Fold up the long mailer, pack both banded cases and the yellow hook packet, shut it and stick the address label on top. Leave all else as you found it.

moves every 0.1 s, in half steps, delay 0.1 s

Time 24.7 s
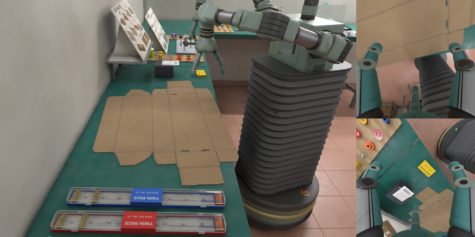C530 R531605674500600500532500405142t500418647i571541647m429541647e595523696 L529611545500600500468500595142t500582647i571459647m429459647e581552497

R503496500 L504498498
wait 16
R504498498
hold
R504492498 L503492500
R504480498e494484498 L503480500e496484505
R503460500e494466498 L503460500e498466506
R501440498e495448496 L503440500e498448506
R503430500e495440496 L504430498e498440506
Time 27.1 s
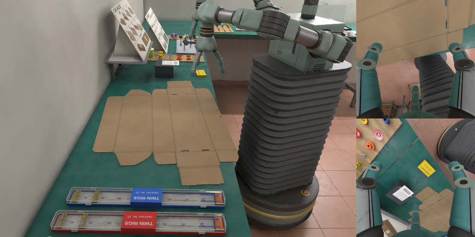C530 R531603673500600500532500405142t500418647i571541647m429541647e595521695 L529609545500600500468500595142t500582647i571459647m429459647e581550497

R504430498e495440496 L504432498e498440506
R504434498e494442498 L502436497e498442506
R502438497e492444497 L501440498e496444505
R501444498e491446498 L501444498e496448505
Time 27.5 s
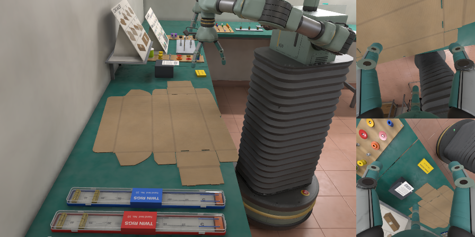C530 R531593673500600500532500405142t500418647i571541647m429541647e596512695 L529599545500600500468500595142t500582647i571459647m429459647e581540497

R503454500e489450501 L503454500e496454502
hold
hold
R504494498
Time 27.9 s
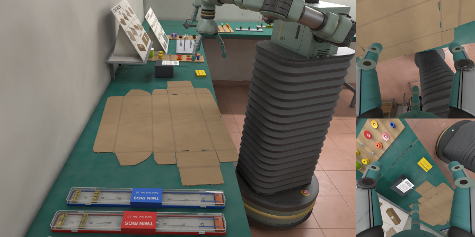C530 R531585673500600500532500405142t500418647i571541647m429541647e595504695 L529592545500600500468500595142t500582647i571459647m429459647e581533497

hold
hold
hold
R504496501
R507500508499504502500
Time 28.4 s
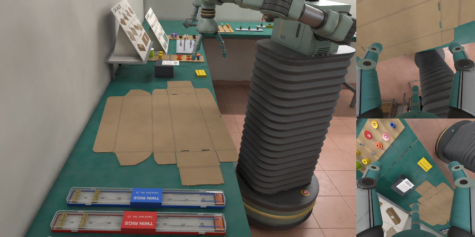C530 R531585673500600500532500405142t500418647i571541647m429541647e595504696 L529592545500600500468500595142t500582647i571459647m429459647e581532497

R510506516496506502500e505520519
R513514526495510503500e512532533
R515522532493514502500e516546544
R519532538490518503500e520558552
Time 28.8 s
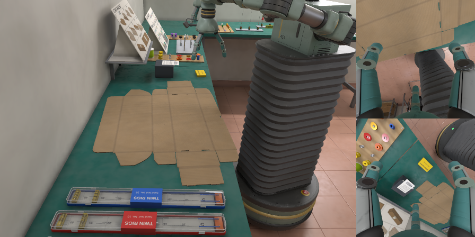C530 R532587676499600498529498404142t500418647i571541647m429541647e597505698 L529592545500600500468500595142t500582647i571459647m429459647e581532497

R520542536489520501500e521572557
R521552532486520502500e522586563
R520564523484520500500e517600562
R516576512483518499500e510616561
